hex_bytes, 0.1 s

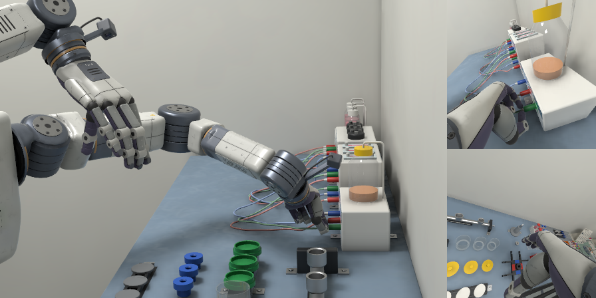R -174 269 1056, 0 100 0, 78 0 -62, 96, tips 15 -12 123, 21 106 124, 4 106 125, -13 107 122, -28 104 102. L 193 582 1511, 40 92 4, -4 6 -100, 0, tips 17 -36 106, 19 -57 107, 6 -42 68, -10 -42 61, -21 -40 55. Base. Camera 614, -1 25 97, 100 5 0

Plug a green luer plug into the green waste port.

800800800800800800000800800800800800800800800800800800800800800800800800800800800800F0880080080080080080080181B80D8008008007F47F87F4800800800
